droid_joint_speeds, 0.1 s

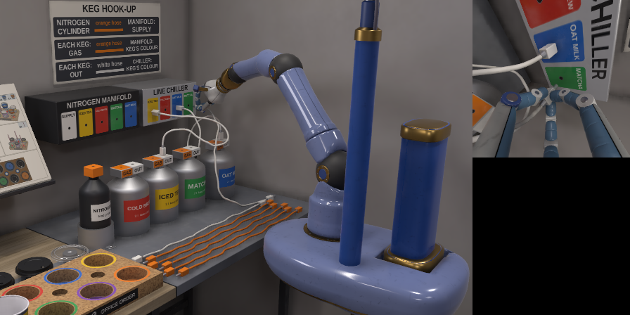R joints 19 38 -13 67 47 26 -6, 765 -286 341, 82 -17 -55, 28 -72 64, 8, tips 0 -15 146, 5 3 143, -14 7 146. Torso joints 581. Base. Camera -568 1346 702, 56 -79 -26, -81 -58 2

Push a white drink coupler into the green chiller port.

[0.00, 0.00, 0.00, 0.00, 0.00, 0.00, 0.00, 1.00, 0.000, 0.000, 0.000, 0.000, 0.000, 0.000, 0.000, 0.000, 0.000, 0.000, 0.000, 0.000, 0.00]
